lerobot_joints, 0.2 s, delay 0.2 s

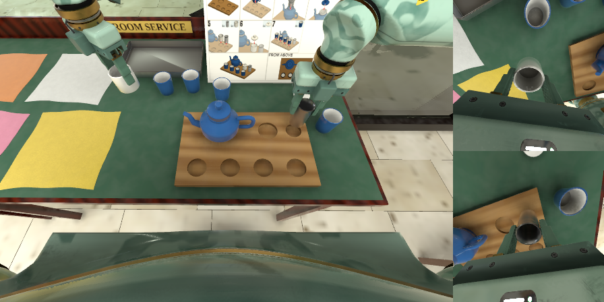R joints 114 46 -107 113 -114 95 -138, 466 -205 919, 0 -1 -100, -9 -100 1, 45. L joints 113 48 -99 94 133 -109 45, 539 271 970, -1 1 -100, -57 -82 0, 54. Torso joints 257. Base. Head 0 63. Camera 164 0 1271, 45 0 -89, 0 -100 0
{"right_j1.pos": 114.0, "right_j2.pos": 46.3, "right_j3.pos": -107.4, "right_j4.pos": 113.4, "right_j5.pos": -113.9, "right_j6.pos": 95.2, "right_j7.pos": -138.2, "right_grip.pos": 41, "left_j1.pos": 112.9, "left_j2.pos": 47.8, "left_j3.pos": -99.0, "left_j4.pos": 93.6, "left_j5.pos": 133.1, "left_j6.pos": -109.2, "left_j7.pos": 45.3, "left_grip.pos": 49, "t1.pos": 257.3, "forward.pos": 0.0, "left.pos": 0.0, "turn_left.pos": 0.0, "pan.pos": -0.1, "tilt.pos": 63.0}

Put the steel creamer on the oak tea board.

{"right_j1.pos": 112.2, "right_j2.pos": 47.4, "right_j3.pos": -107.8, "right_j4.pos": 116.1, "right_j5.pos": -115.4, "right_j6.pos": 93.6, "right_j7.pos": -135.5, "right_grip.pos": 37, "left_j1.pos": 112.9, "left_j2.pos": 47.8, "left_j3.pos": -99.0, "left_j4.pos": 93.6, "left_j5.pos": 133.1, "left_j6.pos": -109.3, "left_j7.pos": 45.3, "left_grip.pos": 45, "t1.pos": 257.3, "forward.pos": 0.0, "left.pos": 0.0, "turn_left.pos": 0.0, "pan.pos": 0.0, "tilt.pos": 62.9}
